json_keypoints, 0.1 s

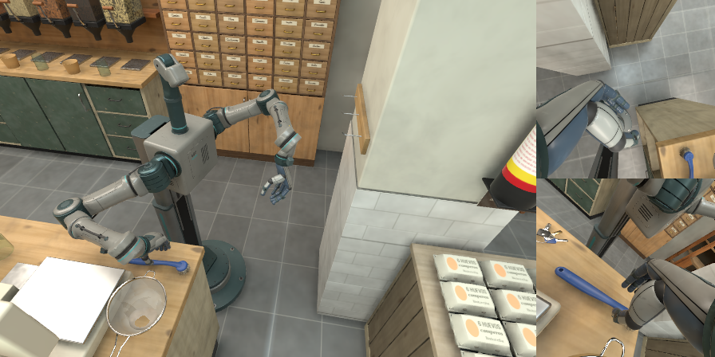R 198 -411 992, 2 -2 -100, -28 96 -2, 42, tips 15 19 122, 21 76 123, 4 76 123, -12 77 119, -28 78 107. L 494 -93 1118, -46 -65 -61, -57 -31 76, 44, tips 15 -18 122, 21 -77 123, 4 -77 123, -12 -78 120, -27 -80 107. Camera 784 -766 1897, -29 67 -68, 91 42 2
{"right": {"points": [195.7, -409.0, 1112.1, 206.6, -441.2, 992.9, 189.4, -381.6, 991.4], "thumb": [14.9, 18.8, 122.3], "index": [20.7, 75.6, 122.8], "middle": [4.0, 76.2, 122.7], "ring": [-12.4, 76.9, 119.3], "little": [-27.8, 78.1, 107.1]}, "left": {"points": [549.4, -15.8, 1191.4, 475.9, -103.3, 1142.7, 512.4, -83.1, 1093.8], "thumb": [14.6, -18.0, 122.1], "index": [20.9, -77.1, 122.9], "middle": [4.1, -77.3, 122.6], "ring": [-12.4, -78.1, 119.8], "little": [-27.1, -80.1, 106.7]}}

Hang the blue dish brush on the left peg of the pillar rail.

{"right": {"points": [198.8, -404.9, 1089.5, 208.6, -435.8, 969.9, 191.9, -376.2, 969.1], "thumb": [15.0, 18.6, 122.3], "index": [20.6, 75.6, 122.8], "middle": [4.1, 75.9, 123.1], "ring": [-12.5, 77.1, 119.4], "little": [-27.8, 78.1, 107.2]}, "left": {"points": [549.3, -15.7, 1191.4, 475.9, -103.3, 1142.8, 512.4, -83.1, 1093.8], "thumb": [14.7, -17.7, 122.1], "index": [21.2, -77.9, 122.9], "middle": [4.1, -77.5, 122.6], "ring": [-12.5, -77.9, 119.8], "little": [-27.2, -80.1, 106.9]}}
